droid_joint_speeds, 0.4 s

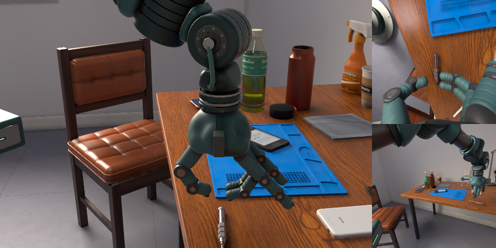R joints -14 58 60 -1 61 -18, 741 181 59, 1 1 -100, 84 54 1, 22, tips 0 -21 129, 35 103 129, 12 19 131, -12 19 131, -35 103 129. Camera 1051 -299 404, -57 73 -37, 79 61 -1

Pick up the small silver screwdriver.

[0.03, 0.13, -0.18, 0.01, 0.07, -0.07, 0.83, 0.000, 0.000, 0.000, 0.000, 0.000, 0.000, 0.000, 0.000, 0.000, 0.000, 0.000, 0.000, 0.000, 0.000, 0.000]
